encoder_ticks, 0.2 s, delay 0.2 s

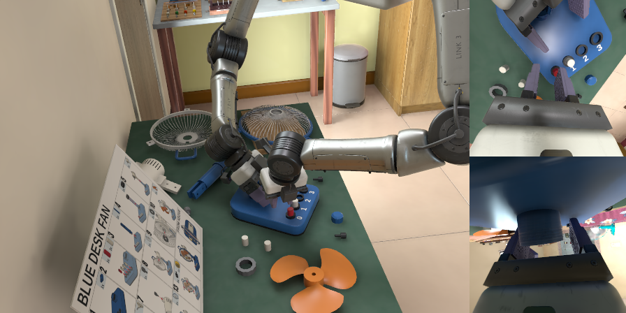R joints 18 19 -63 78 -106 61 93, 301 8 55, -35 62 -71, -87 -49 0, 70. L joints 24 32 -69 98 -128 66 -55, 335 83 97, -13 -34 -93, -94 35 0, 29. Torso joints 569. Base. Camera 898 770 812, -45 -70 -55, -80 59 -9
2257,2263,1335,2939,846,2744,3107,70,2324,2412,1268,3164,596,2804,1418,29,569,0,0,2048

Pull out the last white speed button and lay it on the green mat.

2257,2257,1334,2924,844,2739,3100,70,2310,2445,1228,3229,594,2809,1355,29,568,0,0,2048
